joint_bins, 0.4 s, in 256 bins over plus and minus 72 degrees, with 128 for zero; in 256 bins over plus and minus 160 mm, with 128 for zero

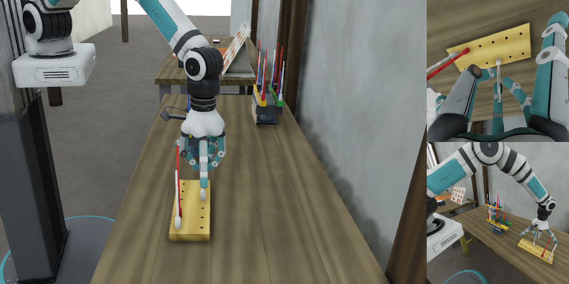R joints 48 51 80 0 49 -58, 481 -467 128, 0 0 -100, 98 18 0, 18, tips 0 -17 146, 108 -35 134, 10 13 147, -10 14 147, -112 -36 130. Torso joints 714. Base. Camera 361 -1269 561, 16 89 -42, 98 -17 2

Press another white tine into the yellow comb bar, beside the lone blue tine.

128 134 127 128 123 128 29 128 128 128 128 128 128 128 128 128 128 128 128 128 128 128 128 128 128 128
